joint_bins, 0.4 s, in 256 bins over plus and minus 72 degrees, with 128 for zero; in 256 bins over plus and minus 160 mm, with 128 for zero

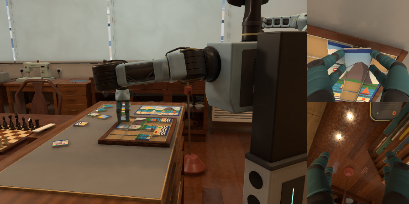R joints -5 120 14 100 -59 92 106, 412 -411 265, 0 0 -100, 0 100 0, 112, tips 19 -66 131, 19 66 131, -19 66 131, -19 -66 131. L joints 73 67 -76 100 -97 90 11, 471 338 60, -1 0 -100, 93 -36 -1, 50, tips 19 32 130, 19 -34 131, -19 -33 131, -19 33 131. Torso joints 703. Base. Camera -648 709 397, 88 -41 -22, -43 -90 -2

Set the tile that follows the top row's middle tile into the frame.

128 128 128 128 128 128 128 255 128 128 128 128 128 128 128 128 128 128 128 128 128 125 128 127 127 128 116 82 128 128 128 128 128 128 128 128 128 128 128 128 128 128 128 128
